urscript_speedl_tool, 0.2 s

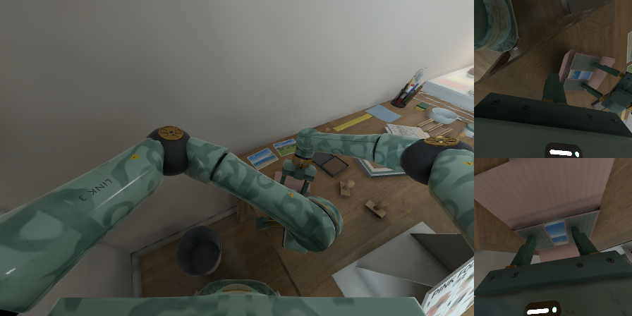R 214 564 299, -16 87 -47, 95 0 -31, 70. L 150 489 148, 7 96 26, 25 -27 93, 0. Base. Head 0 50. Camera 589, 0 77 64, 100 0 0

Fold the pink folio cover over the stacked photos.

speedl(in_tool([0.000, 0.000, 0.000, 0.00, 0.00, 0.00]), a=5) # right
rq_move(92) # right
speedl(in_tool([0.003, 0.123, 0.061, -0.70, -0.01, 0.00]), a=5) # left
rq_move(254) # left
set_base([0.000, 0.000, 0.00])
set_head([0.00, 0.00])
